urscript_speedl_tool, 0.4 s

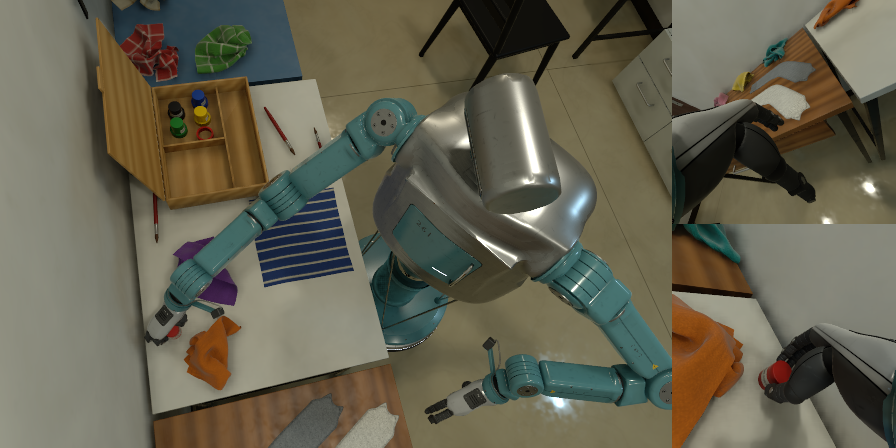R -255 1235 184, 0 100 0, -75 0 -67, 35, tips 16 20 125, 21 71 125, 4 70 125. L 420 1182 26, 0 100 1, 84 -1 54, 96, tips 15 12 123, 21 -106 124, 4 -106 125. Base. Camera 1275, 11 92 36, 99 -12 0

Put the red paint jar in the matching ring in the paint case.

speedl(in_tool([0.000, 0.000, 0.000, 0.00, 0.00, 0.00]), a=5) # right
rq_move(210) # right
set_thumb([0.001, 0.011, -0.003]) # right
set_index([0.000, -0.007, 0.000]) # right
set_middle([0.001, -0.004, -0.002]) # right
speedl(in_tool([0.000, 0.000, 0.000, 0.00, 0.00, 0.00]), a=5) # left
rq_move(0) # left
set_thumb([0.000, 0.000, 0.000]) # left
set_index([0.000, 0.000, 0.000]) # left
set_middle([0.000, 0.000, 0.000]) # left
set_base([0.000, 0.000, 0.000])
